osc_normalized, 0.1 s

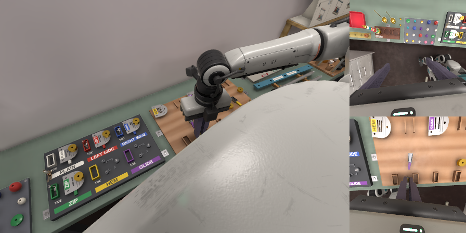R 299 -319 27, 0 0 -100, -41 -91 0, 8. L 357 421 304, 0 0 -100, 0 -100 0, 128. Base. Head -42 52. Camera 126 -50 510, 46 -41 -79, -67 -74 0

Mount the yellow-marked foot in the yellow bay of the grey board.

[0.000, 0.001, 0.032, 0.000, 0.000, 0.000, 0.91, 0.000, 0.000, 0.000, 0.000, 0.000, 0.000, -1.00, 0.000, 0.000, 0.000, 0.000, 0.000]
